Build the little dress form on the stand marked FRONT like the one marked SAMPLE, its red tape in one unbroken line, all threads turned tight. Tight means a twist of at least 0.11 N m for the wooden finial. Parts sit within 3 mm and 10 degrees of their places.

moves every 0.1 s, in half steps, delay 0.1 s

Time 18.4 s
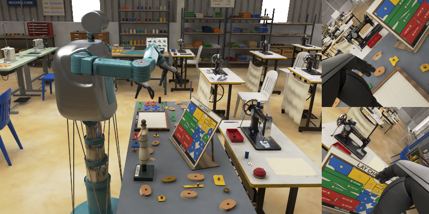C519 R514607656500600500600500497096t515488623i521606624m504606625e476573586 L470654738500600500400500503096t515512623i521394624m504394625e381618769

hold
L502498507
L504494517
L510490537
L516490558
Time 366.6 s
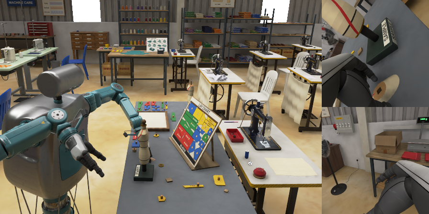C519 R451624455571570508514497401063t515494625i515600626m506544574e360610431 L482710618520598505459504591033t515486625i515420626m506456575e426630689

Lt500497500i500503500
Lt500491500i500509500
Lt500488500i500512500
Lt500488500i500513500
Lt500489500i500509500
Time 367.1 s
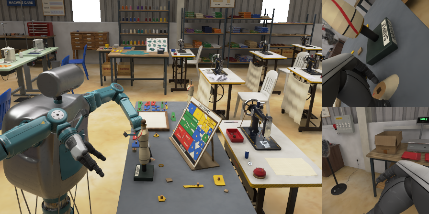C519 R451624455571570508514497401063t515494625i515600626m506544574e360610431 L482710618520598505459504591022t515480625i515428626m506456575e426630689

Lt500491500i500504500
Lt501498499i501505498m500500499
Lt501497498i501508497m500500497
hold
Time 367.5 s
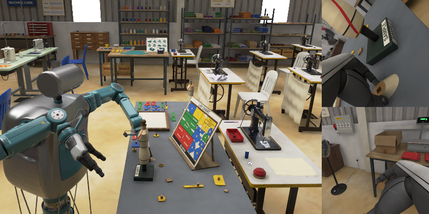C519 R451624455571570508514497401063t515494625i515600626m506544574e360610431 L482710618520598505459504591014t515474625i515433626m506456575e426630689

Lt501491498i501510498m500500497
Li501508499m500500497
hold
Lm500500497
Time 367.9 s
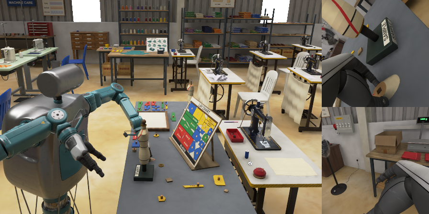C519 R451624455571570508514497401063t515494625i515600626m506544574e360610431 L482710618520598505459504591015t515475624i515435626m506456571e426630689

hold
Lm500500497
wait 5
Le503496500
hold
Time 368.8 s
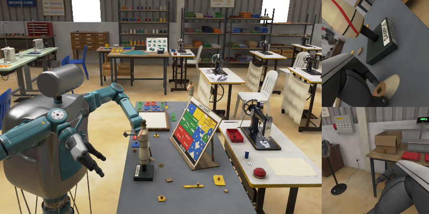C519 R451624455571570508514497401063t515494625i515600626m506544574e360610431 L482710618520598505459504591015t515475624i515435626m506456566e426630689

hold
hold
hold
Le499502502
